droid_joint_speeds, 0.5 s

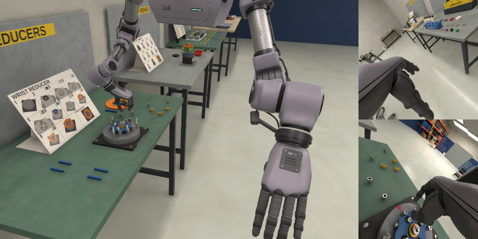R joints -46 31 121 56 -91 -119, 45 -312 130, -3 0 -100, -64 77 2, 12, tips 15 27 124, 22 65 126, 5 43 74, -11 40 66, -27 38 59. L joints 22 23 86 23 -72 -2, 594 425 301, 0 0 -100, -100 0 0, 96, tips 15 12 123, 26 -105 124, 5 -106 125, -16 -106 122, -40 -102 103. Torso joints 732. Base. Camera 1012 415 692, -81 -36 -46, -42 91 3

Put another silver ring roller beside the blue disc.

[0.00, 0.00, 0.00, 0.00, 0.00, 0.00, 0.87, 0.000, 0.000, 0.000, 0.000, 0.000, 0.000, 0.000, 0.000, 0.000, 0.000, 0.000, 0.000, 0.000, 0.000, 0.000, 0.00, 0.00, 0.00, 0.00, 0.00, 0.00, 0.00, 0.000, 0.000, 0.000, 0.000, 0.000, 0.000, 0.000, 0.000, 0.000, 0.000, 0.000, 0.000, 0.000, 0.000, 0.000, 0.000, -0.132, 0.014, 0.059]
